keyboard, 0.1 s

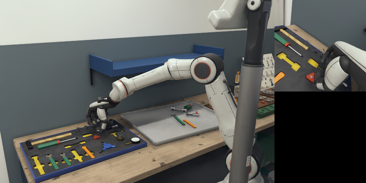R -221 565 1198, -18 98 -7, -68 -7 73, 16, tips 24 40 155, 24 93 157, 9 62 105, -14 57 94, -30 56 84. Base. Camera 1436, 0 29 96, 100 1 0

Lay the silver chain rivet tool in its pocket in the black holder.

> d21 w11 q1 x1
